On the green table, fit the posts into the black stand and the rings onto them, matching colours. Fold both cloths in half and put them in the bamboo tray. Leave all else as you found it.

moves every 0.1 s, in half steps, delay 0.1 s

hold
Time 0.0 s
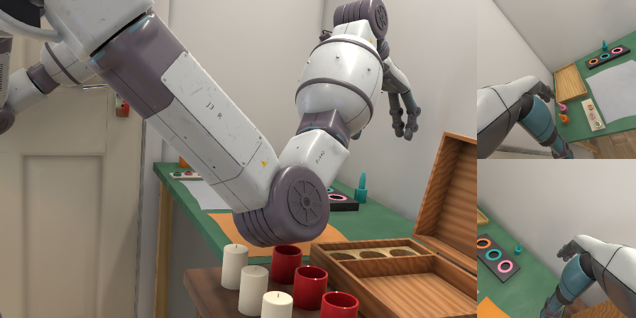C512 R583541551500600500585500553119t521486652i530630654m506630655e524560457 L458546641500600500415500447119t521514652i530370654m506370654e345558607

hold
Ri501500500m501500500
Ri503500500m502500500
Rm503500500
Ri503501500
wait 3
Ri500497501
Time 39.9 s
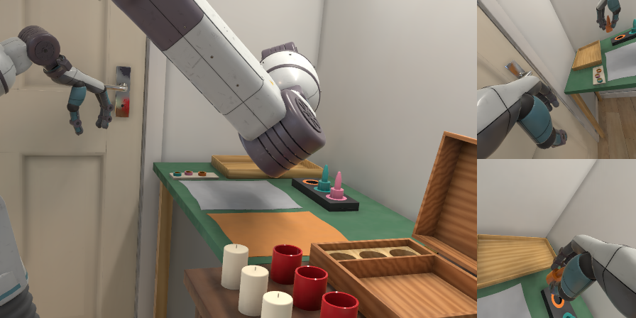C512 R545562625507599512547486587023t521537653i534580654m509580654e525536482 L408564624508599512441514420058t522481653i530403655m506403655e300557537

R562564472
R536562485
R513544496t501512497i499493498
R500524500
hold
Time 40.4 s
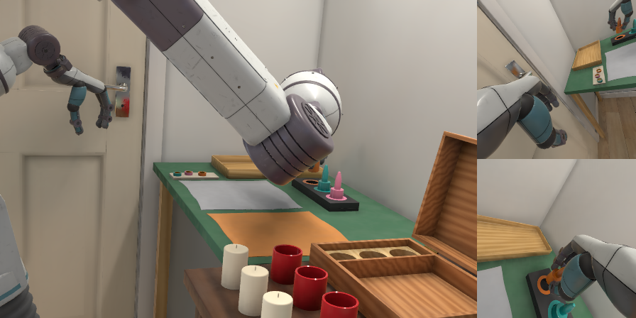C512 R559575619508599514547484587023t521537653i533580654m509580654e525537475 L408564624508599512441514420058t522481653i530403655m506403655e300557537

Rt501511497
hold
R500502500
R502508502502500500500
R503514504
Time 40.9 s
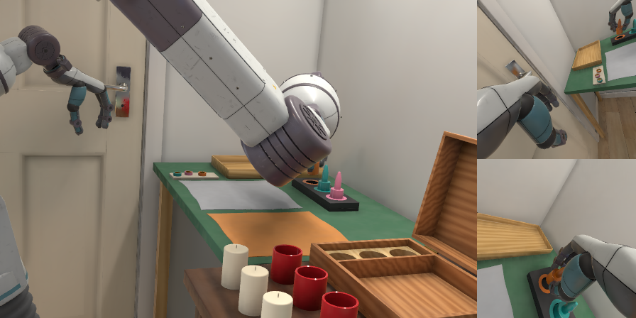C512 R559576619508599515547483587023t521536653i533580654m509580654e525538475 L408564624508599512441514420058t522481653i530403655m506403655e300557537

R503522504
R502524502
R502522500
R500516500
R498510498
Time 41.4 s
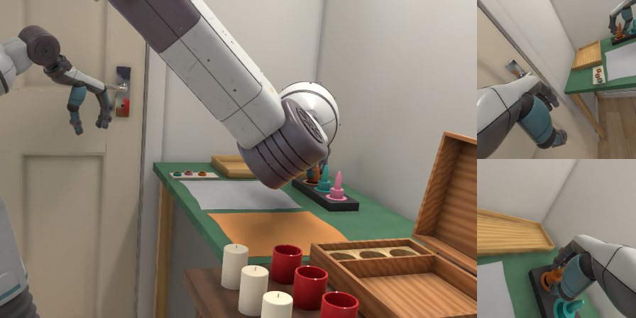C512 R560581620508598515547483587023t521536653i533580654m509580654e523540475 L408565624508599512441514420058t522481653i530403655m506403655e300557537

R497506494
R497502494
R497502494
R500504500492500503500
R505506505483500509500
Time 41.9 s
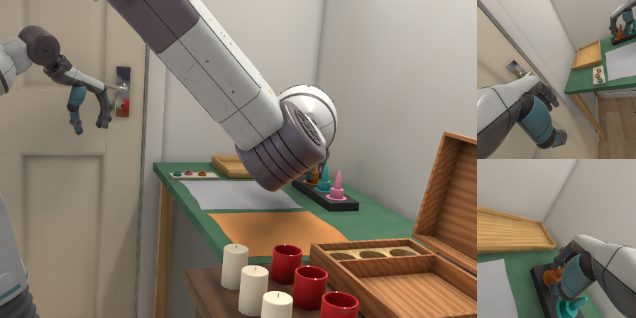C512 R559582619509598516547482586023t521537653i534581654m509580654e523540474 L408565624508599512441514420058t522481653i530403655m506403655e300557537

R508510509478500512500t501512497i499491498m500494498
R506512511477500510500t501513497
R503510508485500507500i498490498
R502506502
Rt501512497i498492498m500495498
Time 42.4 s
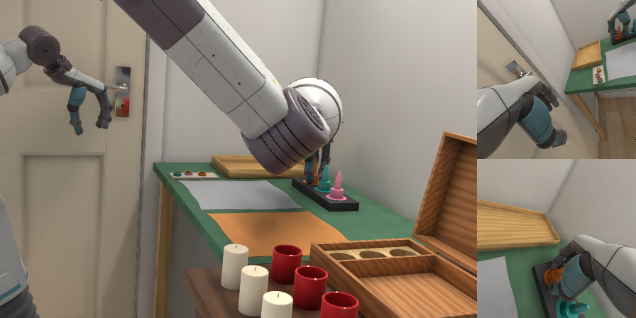C512 R560585621500600500548500588023t521537653i534580655m509580654e525535484 L408565624508599512441514420058t522481653i530403655m506403655e300557537

R500504498t501506498i499495498m500498499
hold
Rt501506499
Ri499495499
Rt500502500i500498500m500499500
R500502500t500499500i500501500m500501500
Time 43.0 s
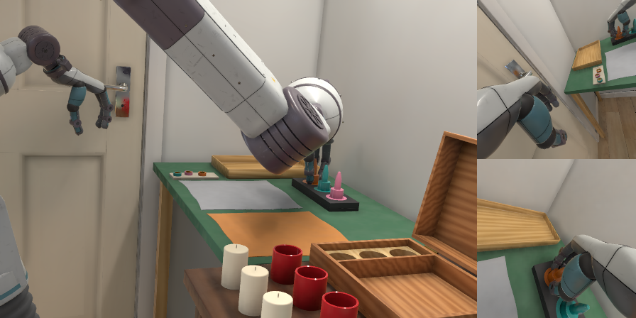C512 R560585620500600500548500588024t521536653i534581654m509580654e525535484 L408565624508599512441514420058t522481653i530403655m506403655e300557537

hold
R500502500t500499500i500501500m500501500
Rt500498500i500501500m500501500
Rt500496500i500503500m500503500
Rt500491500i499508500m500508500
Rt500489500i499510500m500509500
